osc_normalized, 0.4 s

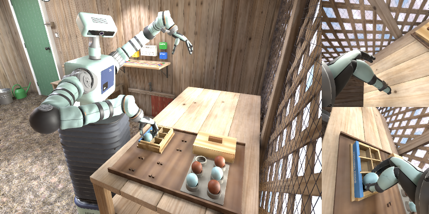R 408 -257 62, 0 -7 -100, 88 48 -3, 34, tips 13 13 104, 18 59 106, 3 60 106. L 544 110 387, 0 0 -100, -100 0 0, 81, tips 13 10 103, 18 -89 104, 3 -90 105. Base. Camera 580 -972 550, -14 90 -42, 99 14 -2

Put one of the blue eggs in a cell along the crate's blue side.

[-0.002, -0.001, 0.002, 0.000, 0.000, 0.000, -0.01, 0.001, -0.034, 0.001, 0.001, 0.034, 0.001, -0.001, 0.027, 0.001, 0.000, 0.000, 0.000, 0.000, 0.000, 0.000, -1.00, 0.000, 0.000, 0.000, 0.000, 0.000, 0.000, 0.000, 0.000, 0.000, 0.000, 0.000, 0.000]
